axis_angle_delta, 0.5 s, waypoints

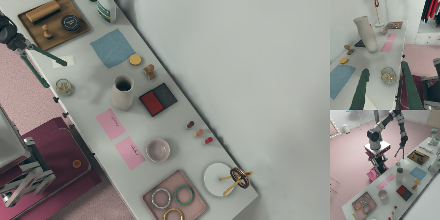R 382 127 126, 34 -73 -60, -90 -43 0, 96. Camera 310 -402 1143, 32 16 -93, 80 -58 18

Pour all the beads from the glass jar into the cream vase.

position: -0.2 0.8 -1.7; rotation: 0.89 0.41 0.17 2.5
